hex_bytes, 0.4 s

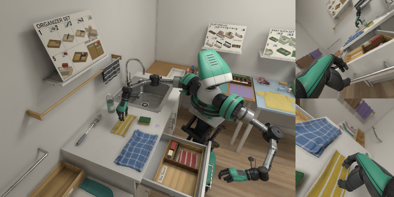R -179 943 1028, 1 100 0, -38 1 -92, 43, tips 15 17 124, 23 76 126, 6 76 126, -10 40 66, -21 40 59. L 480 1032 576, -49 87 7, 86 50 -11, 25, tips 15 -27 124, 24 -67 125, 6 -67 125, -10 -40 66, -21 -39 60. Base. Camera 1164, 1 59 81, 100 -1 0

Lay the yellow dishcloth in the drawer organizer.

7C08189AB8008008008C2800800800800800800800800800800800800800800800802802804800800800BC1800800800800800800800800800800800800800800800800800800
